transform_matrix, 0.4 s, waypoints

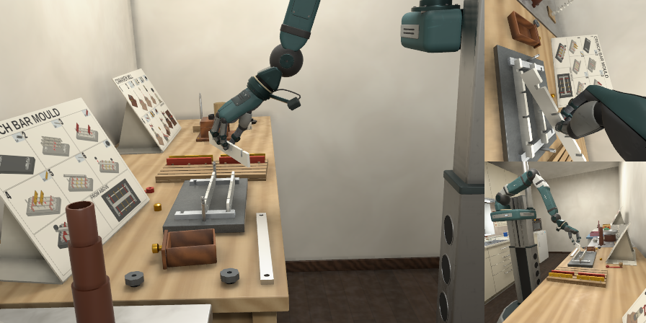R 39 609 146, 35 25 -90, -53 85 3, 0, tips 15 40 124, 21 56 126, 5 56 125. Base. Camera -1114 442 412, 96 11 -26, 10 -99 -5
matrix: -0.773 -0.527 0.354 0.039 -0.464 0.849 0.253 0.609 -0.434 0.031 -0.900 0.146; gripper: 0.000; thumb: 0.015 0.040 0.124; index: 0.021 0.056 0.126; middle: 0.005 0.056 0.125
base: 0.000 0.000 0.000

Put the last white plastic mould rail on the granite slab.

matrix: -0.773 -0.528 0.352 0.039 -0.465 0.849 0.253 0.609 -0.433 0.032 -0.901 0.146; thumb: 0.017 0.061 0.116; index: 0.021 0.043 0.120; middle: 0.005 0.048 0.122
base: -0.114 0.008 -0.144
